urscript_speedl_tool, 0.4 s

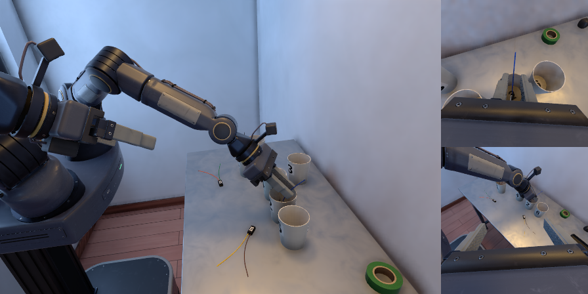R -177 179 397, 55 62 56, 79 -18 -59, 110. L 133 413 534, 67 70 -26, -36 0 -93, 22. Camera 511, -4 46 89, 100 9 0

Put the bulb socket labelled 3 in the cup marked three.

speedl(in_tool([-0.024, 0.010, 0.036, 0.17, 0.02, -0.34]), a=5) # right
rq_move(93) # right
speedl(in_tool([0.035, -0.001, -0.064, 0.00, 0.00, 0.00]), a=5) # left
rq_move(204) # left
